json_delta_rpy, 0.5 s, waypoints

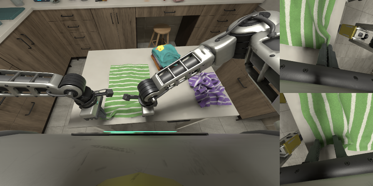R 257 -29 857, 0 0 -100, 99 11 0, 32. L 220 175 885, -20 -15 -97, -98 -5 21, 2. Base. Head 0 62. Camera 104 0 1333, 47 0 -88, 0 -100 0

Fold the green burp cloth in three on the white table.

{"right": {"position": {"x": 0.3, "y": 0.2, "z": -5.7}, "grip": 0.24}, "left": {"grip": 0.00}, "base": {"forward": 0.1, "left": 0.0, "turn_left": 0.0}}
